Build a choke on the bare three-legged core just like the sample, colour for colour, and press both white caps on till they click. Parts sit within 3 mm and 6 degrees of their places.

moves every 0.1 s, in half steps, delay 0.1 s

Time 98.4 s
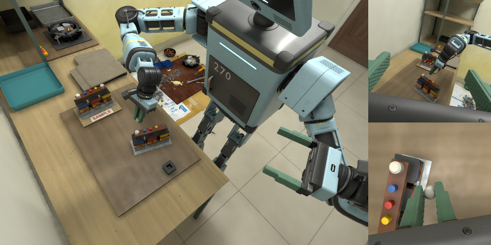C554 R474687384477594473424500565017e456625469 L564599307414507550551502586110e646660306

R596472492500494498500e502490439
R590482493502494500500
R569504494502494500500
R544520496
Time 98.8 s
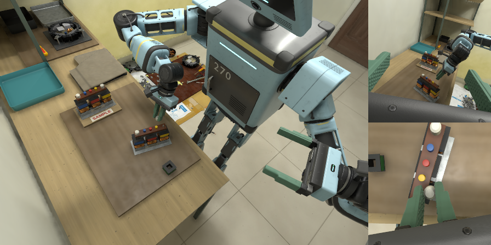C554 R494681383478594473422500562017e456624457 L564599307414507550551502586110e646660306

R521522499
R506514501
R500508500
hold
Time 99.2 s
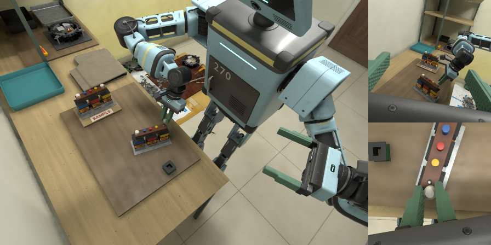C554 R500685383478594473421499561017e457627452 L564599307414507550551502586110e646660306

hold
hold
R499500498
R497502495
R494502492
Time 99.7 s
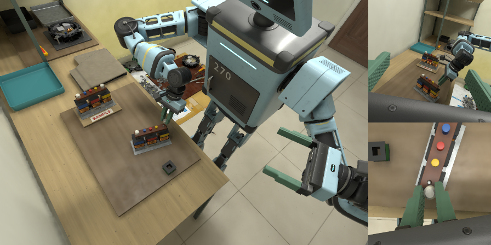C554 R500685383479594473421500561017e457628452 L564599307414507550551502586110e646660306

R494504490
R494504490
R494504492
R495504495
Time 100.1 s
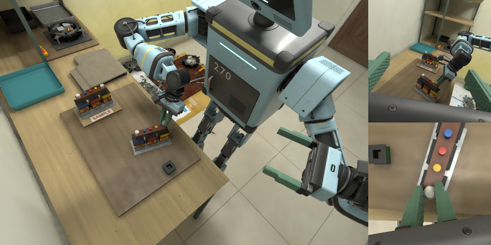C554 R499686381479594473421500561017e457628452 L564599307414507550551502586110e646660306

R499506498
R500510500
R500512500
R500512500
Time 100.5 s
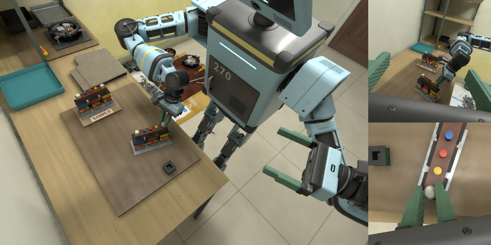C554 R499687380479594473421499561017e458629451 L564599307414507550551502586110e646660306

R500510500
R500510500
R500512500
R500514500
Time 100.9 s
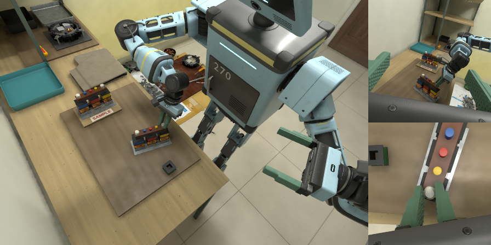C554 R498689380478594473421499561017e458630452 L564599307414507550551502586110e646659306

R500520500
R500520500
R499500498500500500500
R500500500500500498500
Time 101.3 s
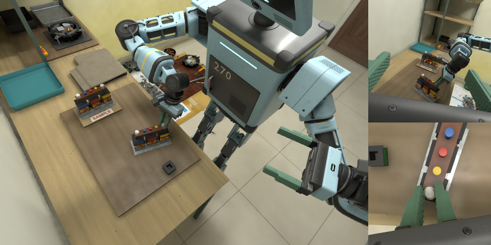C554 R498690380478593472421499561017e458631452 L564599307414507550551502586110e646660306

hold
hold
hold
hold
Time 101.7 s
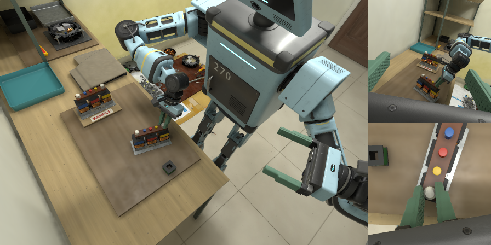C554 R498690380478593472421500561017e458631452 L564599307414507550551502586110e646660306

hold
R500498500500498498500
R500496500
hold
hold
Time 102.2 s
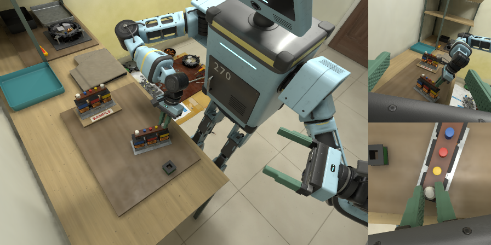C554 R498690380479594472420500560017e458631452 L564599307414507550551502586110e646660306

R500498500500500500510
hold
R502502500500500500500
hold
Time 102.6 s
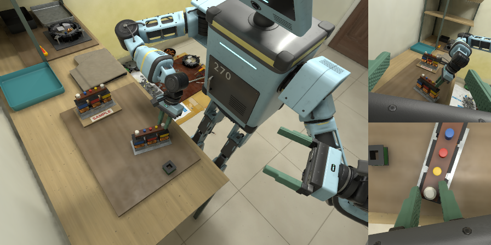C554 R498689380479594472420500560027e458630452 L564599307414507550551502586110e646659306

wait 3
R500500500
hold
hold
R500478500500500500504
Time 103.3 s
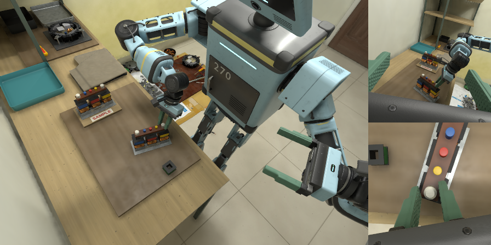C554 R498690380479594472420500560027e458631452 L564599307414507550551502586110e646660306

R501452502500500500528
R508426510
R514414518500500500533e494448501
R524410530
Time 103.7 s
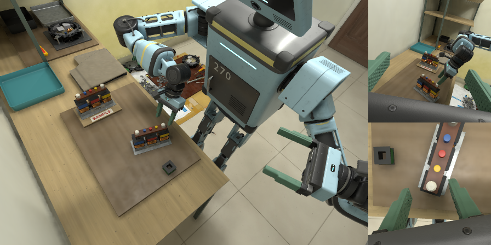C554 R499680381479594472420500560055e457626452 L564599307414507550551502586110e646660306

R531418541500500500521
R528434538
R520452528
R511476515
